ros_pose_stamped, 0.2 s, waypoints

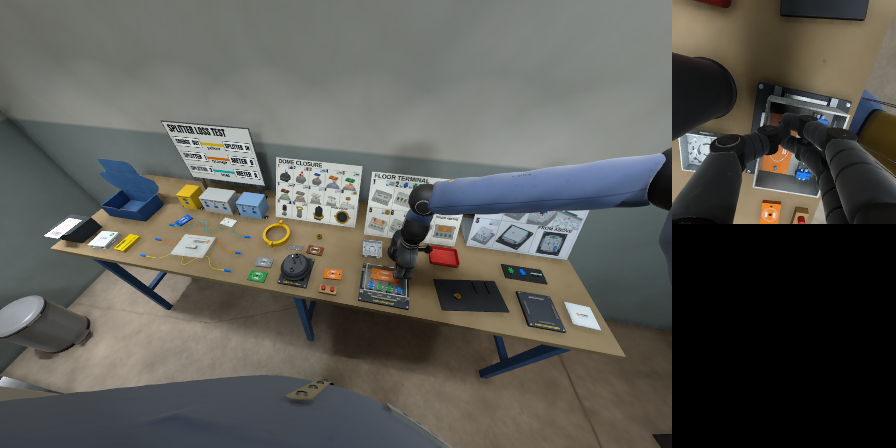R 638 -66 80, 0 -1 -100, -96 -27 0, 0, tips 0 -3 173, 15 5 176, -15 5 177. Base. Camera 133 20 848, 64 22 -74, 32 -95 0
pose: {position: {x: 0.6381, y: -0.0659, z: 0.0795}, orientation: {x: 0.797, y: -0.605, z: 0.002, w: 0.003}}
gripper: {position: 0.0000}
thumb: {thumb_x: 0.0000, thumb_y: -0.0029, thumb_z: 0.1728}
index: {index_x: 0.0152, index_y: 0.0051, index_z: 0.1764}
middle: {middle_x: -0.0152, middle_y: 0.0049, middle_z: 0.1765}
base: {forward: 0.0000, left: 0.0000, turn_left: 0.000}

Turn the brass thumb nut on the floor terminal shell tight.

pose: {position: {x: 0.6375, y: -0.0639, z: 0.0805}, orientation: {x: 0.970, y: -0.242, z: 0.002, w: 0.002}}
gripper: {position: 0.0002}
thumb: {thumb_x: 0.0000, thumb_y: -0.0087, thumb_z: 0.1741}
index: {index_x: 0.0152, index_y: 0.0086, index_z: 0.1776}
middle: {middle_x: -0.0152, middle_y: 0.0086, middle_z: 0.1778}
